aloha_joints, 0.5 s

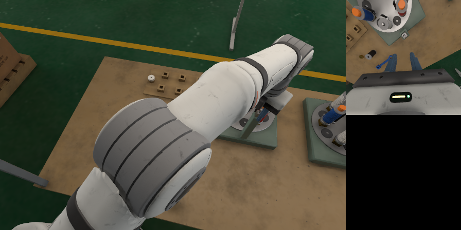R joints 9 52 59 0 68 -1, 751 -111 1072, 0 -1 -100, -14 -99 1, 36. Torso joints 611. Base. Camera 349 -116 1605, 40 31 -86, 60 -80 -1
[0.158, 0.915, 1.027, -0.006, 1.195, -0.014, 0.32, 0.611, 0.000, 0.000, 0.000]

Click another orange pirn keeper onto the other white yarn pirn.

[0.083, 0.661, 1.689, -0.007, 0.793, 0.063, 0.32, 0.611, 0.000, 0.000, 0.000]
